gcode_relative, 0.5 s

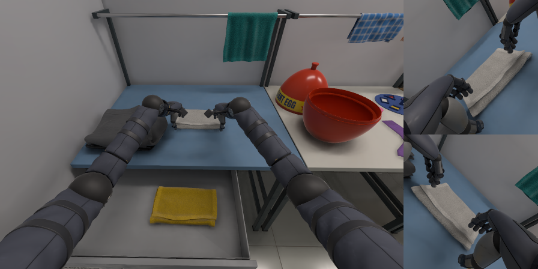R 761 -78 842, 21 5 -98, 95 23 22, 59, tips 15 10 125, 21 84 126, 4 84 126, -12 85 122, -27 87 109. L 772 108 842, 20 -7 -98, -93 30 -22, 60, tips 15 -9 124, 21 -84 125, 4 -84 125, -12 -84 122, -27 -86 110. Base. Head 0 42. Camera 135 0 1333, 74 0 -67, 0 -100 0

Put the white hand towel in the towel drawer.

T1 G91 G1 X19.5 Y-1.4 Z-15.8 A-0.4 B2.9 C0.0 S59.7
T2 G91 G1 X22.5 Y-2.8 Z-15.7 A0.9 B2.8 C-0.1 S60.2
